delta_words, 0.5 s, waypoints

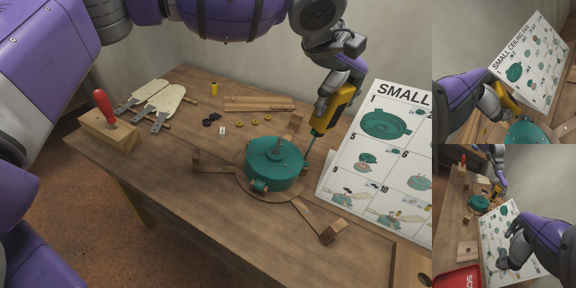R 478 168 55, 0 100 0, -34 0 94, 16, tips 17 25 106, 17 69 108, 6 44 74, -10 40 66. L 237 262 345, 4 100 -5, -91 1 -41, 36, tips 14 -20 124, 21 -71 125, 3 -71 125, -12 -66 122. Base. Head 32 47. Camera 490, 0 73 68, 100 0 0

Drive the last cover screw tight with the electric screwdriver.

R right 0 open 1t500500500i500500500m500500500r500500500 L right 1 up 1 away 2 tipnear 1 ccw 58 close 15t503470492i499517495m500509497r501504499 B500500500
